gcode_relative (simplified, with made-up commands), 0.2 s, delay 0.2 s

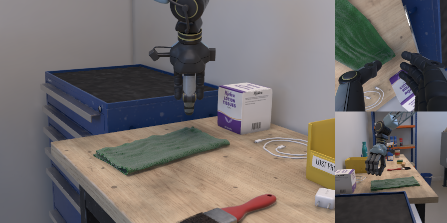R 910 51 1011, -7 34 -94, -20 91 35, 47, tips 0 -36 176, 30 34 178, 0 34 178, -30 34 178. Camera 1153 -1095 1279, -25 94 -25, 97 26 0

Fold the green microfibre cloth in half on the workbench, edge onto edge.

G91 G1 X-13.9 Y-16.1 Z23.2 A-6.3 B-1.5 C0.0 S47.9
